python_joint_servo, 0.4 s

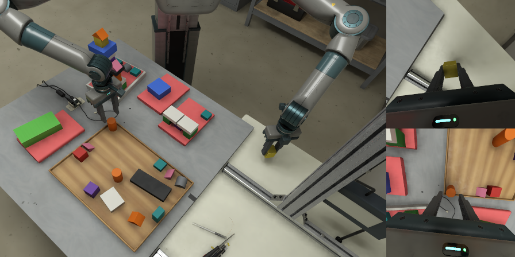R joints 68 70 -105 130 -121 69 30, 384 -360 101, 0 0 -100, 60 -80 1, 53. L joints 86 35 -124 86 -92 53 -130, 631 271 67, 1 0 -100, 5 100 1, 38. Torso joints 816. Base. Camera 1087 -263 1015, -53 21 -82, 21 97 11
right.servo_j([1.186, 1.217, -1.826, 2.266, -2.104, 1.206, 0.527])
right.gripper.move(0.053)
left.servo_j([1.503, 0.612, -2.168, 1.497, -1.598, 0.931, -2.276])
left.gripper.move(0.038)
torso.move(0.816)
base.move(0.000, 0.000, 0.000)

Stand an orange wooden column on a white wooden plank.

right.servo_j([1.097, 1.164, -1.846, 2.168, -2.173, 1.126, 0.535])
left.gripper.move(0.000)
